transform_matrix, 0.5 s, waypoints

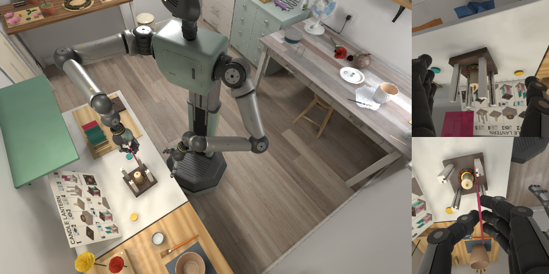R 479 -121 1104, 3 17 -99, -88 48 6, 0, tips 0 -8 145, 23 7 147, 0 7 146, -23 7 146. L 403 47 969, 35 -37 -86, 76 65 4, 126, tips 0 76 145, 23 -74 147, 0 -74 147, -23 -74 147. Base. Camera 819 434 2105, -49 -21 -84, -44 90 3
right matrix: -0.482 -0.876 0.028 0.479 -0.861 0.479 0.169 -0.121 -0.161 0.058 -0.985 1.104; gripper: 0.000; thumb: 0.000 -0.008 0.145; index: 0.023 0.007 0.147; middle: 0.000 0.007 0.146; ring: -0.023 0.007 0.146
left matrix: -0.544 0.762 0.353 0.403 0.670 0.647 -0.365 0.047 -0.506 0.038 -0.862 0.969; gripper: 0.126; thumb: 0.000 0.076 0.145; index: 0.023 -0.074 0.147; middle: 0.000 -0.074 0.147; ring: -0.023 -0.074 0.147
base: 0.000 0.000 0.000

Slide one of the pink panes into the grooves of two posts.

right matrix: -0.384 -0.923 -0.024 0.479 -0.908 0.373 0.191 -0.089 -0.167 0.095 -0.981 1.090; gripper: 0.001; thumb: 0.000 0.007 0.137; index: 0.023 -0.002 0.143; middle: 0.000 0.001 0.143; ring: -0.023 -0.001 0.143
left matrix: -0.543 0.762 0.352 0.403 0.670 0.647 -0.365 0.047 -0.506 0.038 -0.862 0.969
